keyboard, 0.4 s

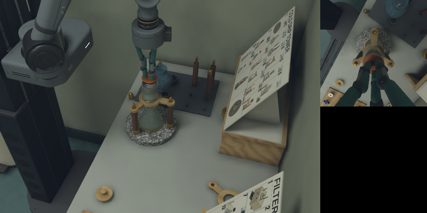R -35 823 957, 0 100 0, 52 0 85, 13. Camera 1852, 0 72 70, 100 0 0

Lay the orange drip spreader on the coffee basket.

> f7 x5
